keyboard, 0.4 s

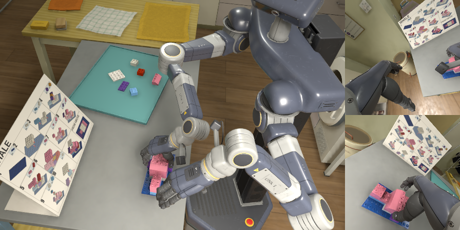R -5 943 615, 0 100 -1, -98 0 18, 71, tips 14 2 124, 24 88 125, 6 88 125, -10 42 58, -22 41 53. L 64 753 401, 0 100 0, 99 0 13, 96, tips 15 12 123, 21 -106 124, 4 -106 125, -13 -107 122, -28 -104 102. Base. Camera 1034, 4 74 67, 100 -5 0

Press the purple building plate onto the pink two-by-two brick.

R> a15 r28 w41 e9 thumb 1 2 0 ring 0 0 3 little 0 -1 4
